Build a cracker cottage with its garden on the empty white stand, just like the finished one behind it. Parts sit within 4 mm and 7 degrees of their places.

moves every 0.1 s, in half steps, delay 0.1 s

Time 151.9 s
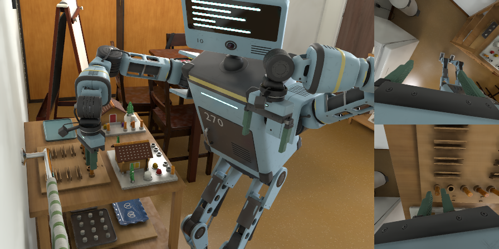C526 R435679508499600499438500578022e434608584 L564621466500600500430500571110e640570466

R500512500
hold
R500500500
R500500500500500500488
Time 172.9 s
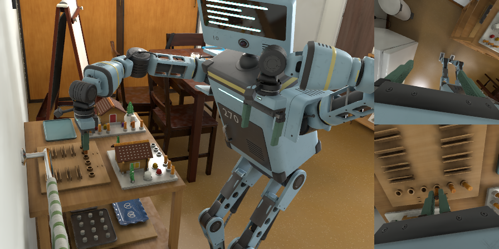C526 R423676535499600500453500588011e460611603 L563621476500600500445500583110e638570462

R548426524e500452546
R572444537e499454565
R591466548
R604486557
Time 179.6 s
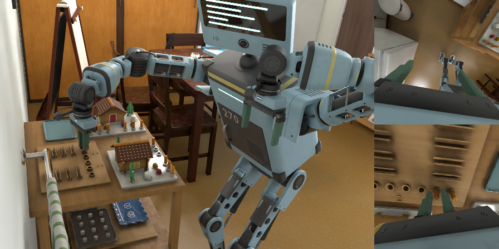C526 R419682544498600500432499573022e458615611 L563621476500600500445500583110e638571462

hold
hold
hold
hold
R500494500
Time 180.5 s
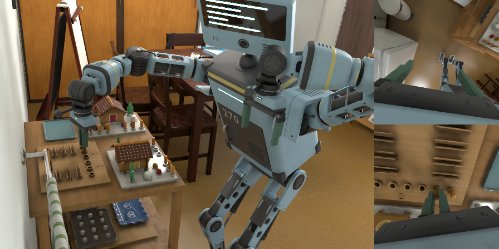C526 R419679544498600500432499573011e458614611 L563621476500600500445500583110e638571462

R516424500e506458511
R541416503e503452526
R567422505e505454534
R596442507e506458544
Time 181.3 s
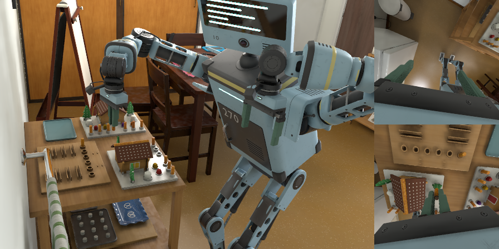C526 R450657546498600500432499573011e460597623 L563621476500600500445500583110e638570462

R636502508
R630510507e507482491
R618520506e506484483
R591544504e500502474
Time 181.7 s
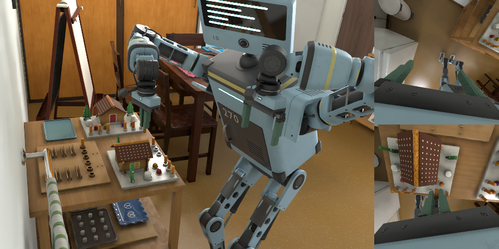C526 R478658548499600500431500573011e461594624 L563621476500600500445500583110e638570462

R561564502e496514472
R534570501
R516560500500502498500
R506542501
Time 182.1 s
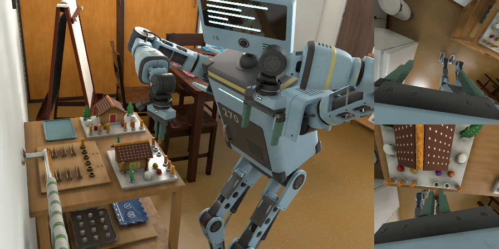C526 R490671549500600500432500573011e461595619 L563621476500600500445500583110e638570462

R502522500
R500510500
hold
hold
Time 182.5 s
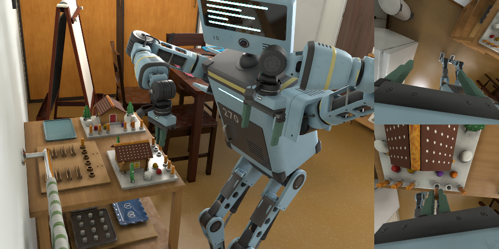C526 R490675549500600500432500573011e460599617 L563621476500600500445500583110e638570462

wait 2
R498504498
R496510499
R496520499
R498528498
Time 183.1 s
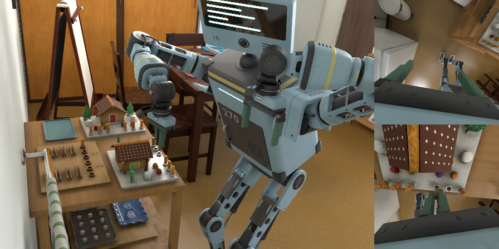C526 R490677549500600500432500573011e460599617 L563621476500600500445500583110e638570462

R500528500
R500520500
hold
hold
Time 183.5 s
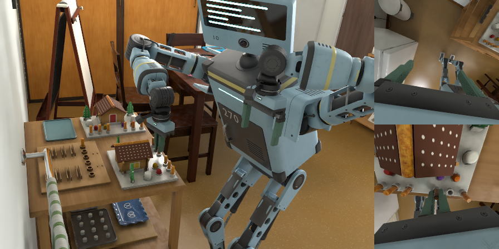C526 R490682549500600500432500573011e459602616 L563621476500600500445500583110e638570462

hold
R500500500500498500511
hold
hold
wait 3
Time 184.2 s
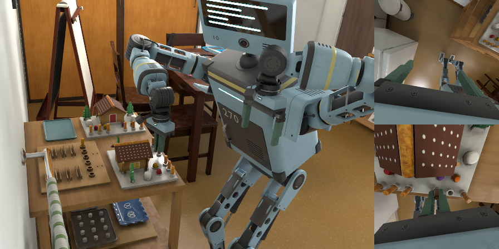C526 R490682549500600500431500573011e459602616 L563621476500600500445500583110e638570462

hold
hold
hold
hold
R500490500
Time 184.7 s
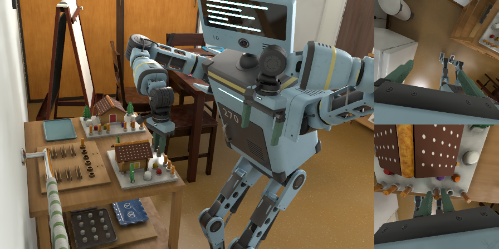C526 R490682549500600500431500573022e459602616 L563621476500600500445500583110e638570462

R500474500
R494450501e508472511
R484432502e511462519
R460428503
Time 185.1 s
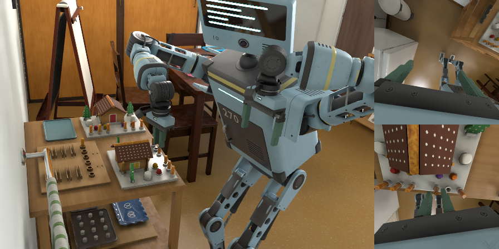C526 R489674549500600500431500573022e460599618 L563621476500600500445500583110e638571462

R434438505
R406460507
R384478508
R372492509e495516523
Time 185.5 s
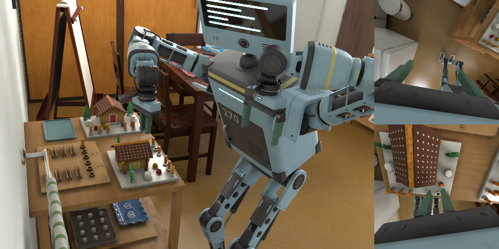C526 R473663550500600500431500573022e460596625 L563621476500600500445500583110e638571462

R366498508500500500500e495516509
R364502508e494520497
R364510508500500500500e494520487
R368526508
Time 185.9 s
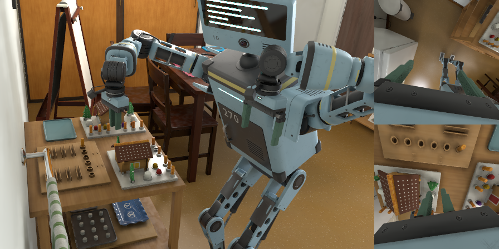C526 R444662552501600500431501573022e459600628 L563621476500600500445500583110e638570462

R378544508
R398552506
R424552504
R454538500
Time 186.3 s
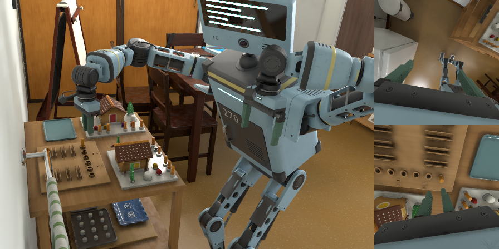C526 R419671553501600500431501573022e457607621 L563621476500600500445500583110e638570462

R478522499
R492510497
hold
hold
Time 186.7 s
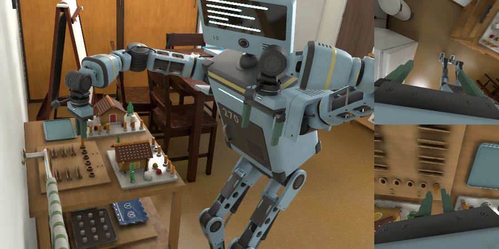C526 R415675553500600500431500573022e457611618 L563621476500600500445500583110e638570462

R500500500
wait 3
R502504500500502500500
R502510502
R502522502
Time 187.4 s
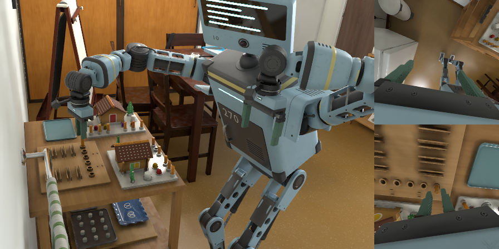C526 R415676553500600500432500573022e457611618 L563621476500600500445500583110e638570462

R500530502500500502500e500504502
R500528500
R500518500
R500512500
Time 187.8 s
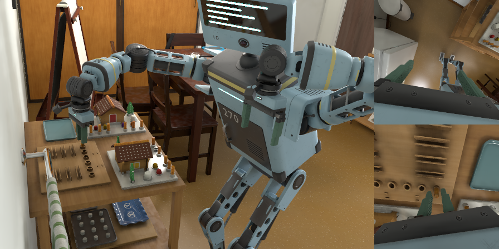C526 R415681554499600500432499573022e457613618 L563621476500600500445500583110e638570462

hold
hold
R500500500500500500488
hold
hold
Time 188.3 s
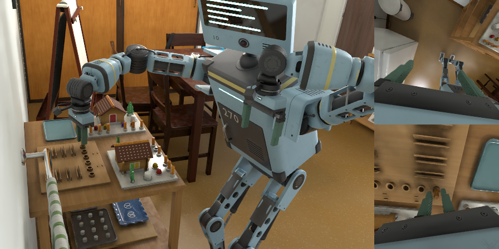C526 R415682554499600500432499573020e457613618 L563621476500600500445500583110e638570462

hold
hold
hold
R500494500
R500488500
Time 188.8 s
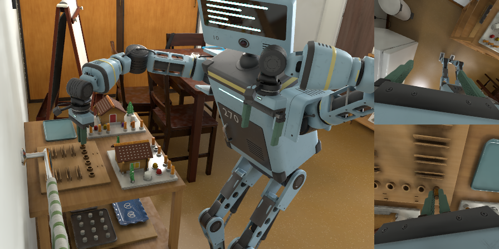C526 R415682554499600500432499573011e457613618 L563621476500600500445500583110e638570462

R500480500
R502474500
R506454499
R514440500
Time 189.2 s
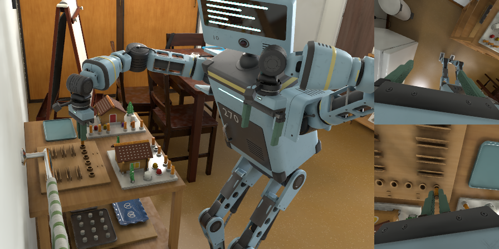C526 R415677554499600500432499573011e457612618 L563621476500600500445500583110e638570462

R536438501
R561448504e507462533 Le498500500
R587466504e506468542
R608482506e506476544
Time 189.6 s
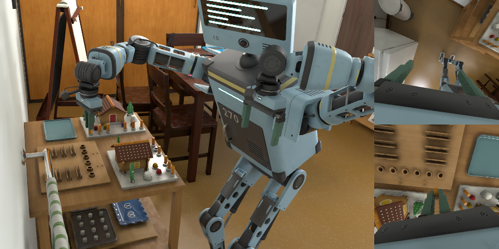C526 R425665554499600500432499573011e458605623 L563621476500600500445500583110e638570462

R622494508e508478541
R630500507e506484531
R634502506e507482519
R632504504
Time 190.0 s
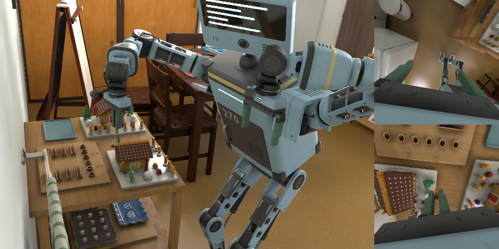C526 R452664555499600499432500573011e459600632 L563621476500600500445500583110e638571462

R626522505502500498500
R618536504
R597546503e497504476
R573546502e497506474
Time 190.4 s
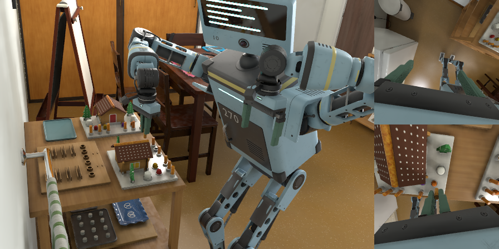C526 R478669557499600500432500573011e460598631 L563621476500600500445500583110e638570462

R545534502
R522520501
R508510501
hold
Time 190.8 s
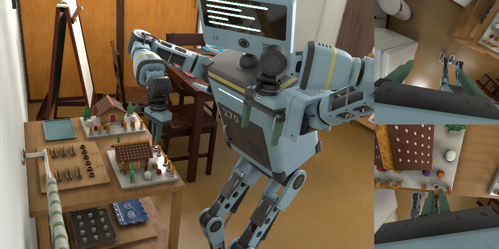C526 R486675558500600500432500573011e459600627 L563621476500600500445500583110e638570462

hold
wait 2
R500504498500498500500
R500510498
R500522498
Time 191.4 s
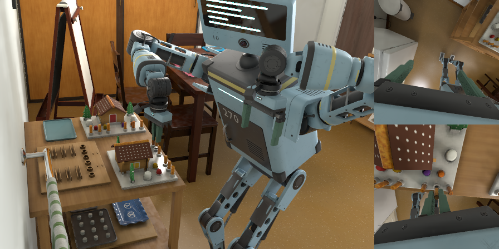C526 R486676557500600500431500573011e459600627 L563621476500600500445500583110e638570462

R498530500
R498526500
R500516500
hold
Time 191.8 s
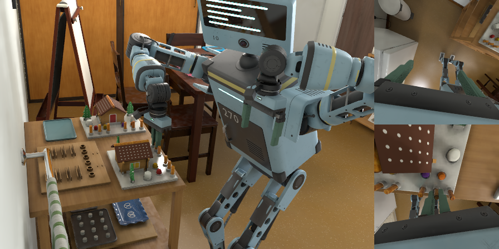C526 R486681557500600500431500573011e458603626 L563621476500600500445500583110e638570462

hold
hold
R500500500500500500511
hold
hold
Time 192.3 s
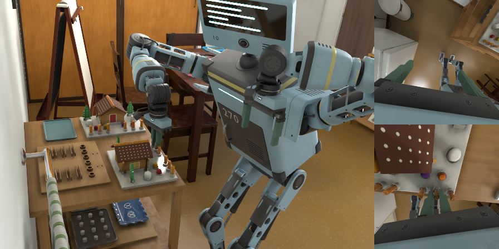C526 R486682557500600500431500573021e458603626 L563621476500600500445500583110e638570462

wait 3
R500490500
R502476500
R508450503e509470507
R519428506e513454510
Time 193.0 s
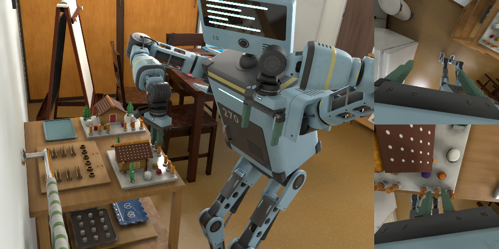C526 R486679557500600500431500573022e459602626 L563621476500600500445500583110e638570462

R533408506
R542400509
R537412507
R527432504
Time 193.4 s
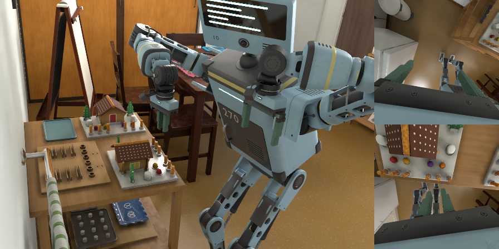C526 R492661558500600500431500573022e462592628 L563621476500600500445500583110e638570462

R514460502
R504480501
R500492500
hold
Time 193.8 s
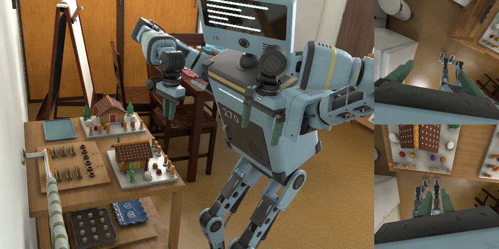C526 R496651559500600500431500573022e464587629 L563621476500600500445500583110e638570462

R500500500
hold
hold
hold
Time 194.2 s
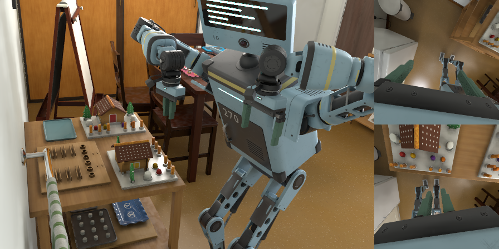C526 R496651559500600500431500573022e464587629 L563621476500600500445500583110e638570462

hold
hold
hold
hold
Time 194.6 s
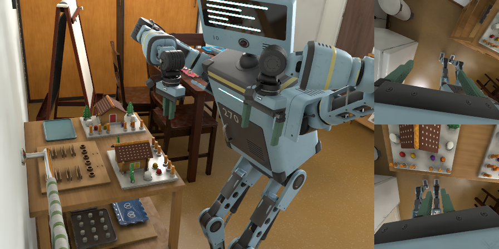C526 R496651559500600500431500573022e464587629 L563621476500600500445500583110e638570462

done
